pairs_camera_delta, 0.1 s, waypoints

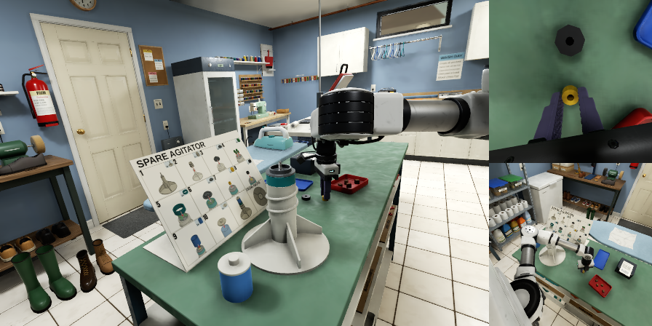R 290 111 865, 8 95 30, -3 -29 96, 21. Base. Camera 403, -9 -95 -29

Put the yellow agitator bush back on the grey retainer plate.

position x=-1 y=-9 z=-2 rotation rx=-0.2 ry=+0.0 rz=+0.1 grip=-3 | base forward=+0 left=+0 turn_left=+0.0
